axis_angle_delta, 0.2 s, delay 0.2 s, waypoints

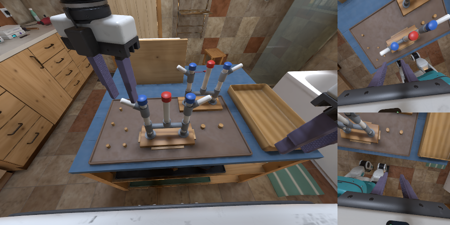R 241 -288 303, 0 0 -100, 2 -100 0, 45. L 383 112 340, 1 -1 -100, -32 -95 0, 50. Base. Head -2 50. Camera 147 -3 544, 64 -2 -77, -3 -100 0

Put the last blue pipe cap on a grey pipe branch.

right position: 0.1 0.1 0.1; rotation: 0.18 -0.19 0.97 0.3
left position: -7.0 4.2 0.3; rotation: 0.23 0.65 0.72 0.6
base: 0.0 0.0 0.0
